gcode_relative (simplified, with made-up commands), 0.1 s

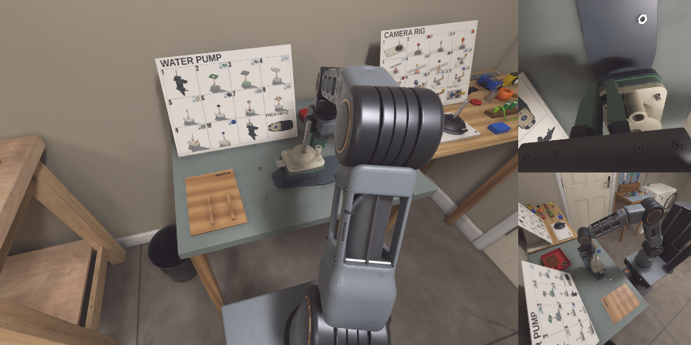R 507 -155 98, -2 3 -100, -100 -4 1, 9. Base. Head -14 49. Camera 16 147 590, 64 -16 -75, -25 -97 0

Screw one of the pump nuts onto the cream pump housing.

G91 G1 X0.0 Y0.0 Z0.0 A0.0 B0.0 C0.0 S24.4
